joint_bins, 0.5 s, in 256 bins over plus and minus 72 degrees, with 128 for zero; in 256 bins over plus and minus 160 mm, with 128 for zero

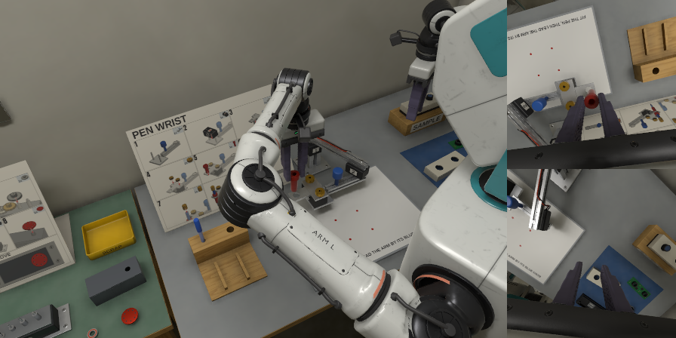R joints 141 68 -121 115 -67 98 33, 369 -334 218, 0 0 -100, 18 -98 0, 36. L joints 112 12 -102 79 112 -88 39, 481 25 180, 0 1 -100, 44 90 1, 27. Torso joints 308. Base. Camera 32 523 888, 54 -44 -71, -69 -72 -8

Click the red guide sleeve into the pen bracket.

128 128 128 128 128 128 128 71 126 127 127 129 127 130 129 0 128 128 128 128
